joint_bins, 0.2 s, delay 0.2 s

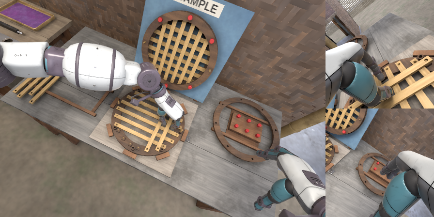R joints 139 85 -69 133 86 -89 48, 555 -360 276, 0 0 -100, 100 0 0, 119, tips 21 -14 152, 30 130 154, 6 130 155. L joints 137 34 -106 100 127 -45 -45, 703 -59 61, -1 -9 -100, 8 99 -9, 5, tips 35 -40 153, 30 -81 155, 7 -50 81. Torso joints 278. Base. Camera 386 -57 729, 48 7 -87, 37 -92 13

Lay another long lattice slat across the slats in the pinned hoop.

127 128 127 128 128 129 128 255 128 128 128 128 128 128 128 128 128 129 144 129 132 130 120 121 11 126 127 129 128 128 128 128 128 128 129 128 128 128
